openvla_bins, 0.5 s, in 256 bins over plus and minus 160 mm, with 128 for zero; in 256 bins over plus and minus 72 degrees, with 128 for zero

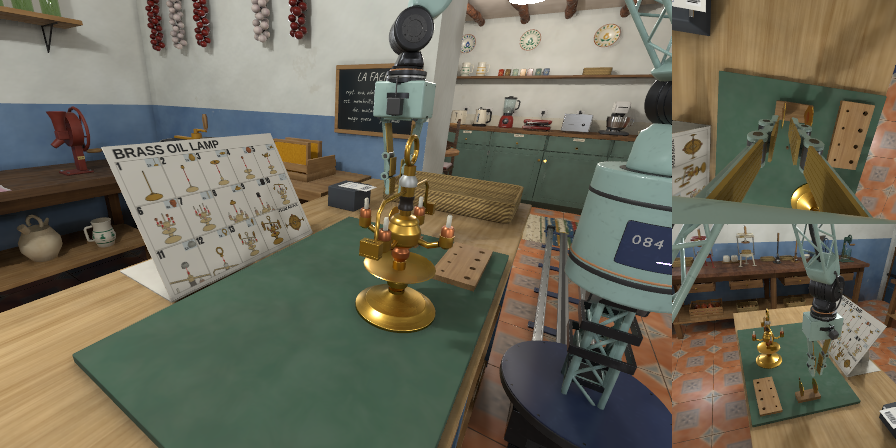R 153 -97 824, -3 94 34, 84 21 -51, 19. Camera 355, 3 -94 -35

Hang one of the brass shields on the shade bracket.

128 137 135 128 127 127 28
